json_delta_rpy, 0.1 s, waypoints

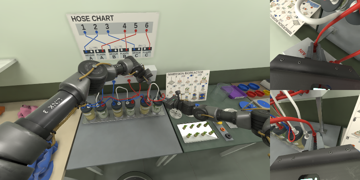R 643 -213 181, 72 58 -39, 63 -78 1, 12. L 744 -110 281, 44 -48 -76, -10 81 -57, 12. Base. Head 0 45. Camera 124 1 782, 71 0 -70, 0 -100 0

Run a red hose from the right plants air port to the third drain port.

{"right": {"position": {"x": 0.3, "y": -0.1, "z": -26.6}, "rotation": {"roll": -1.5, "pitch": 3.0, "yaw": 0.5}, "grip": 0.04}, "left": {"position": {"x": 29.4, "y": 2.7, "z": 0.1}, "rotation": {"roll": 0.0, "pitch": -3.2, "yaw": 1.6}, "grip": 0.06}}
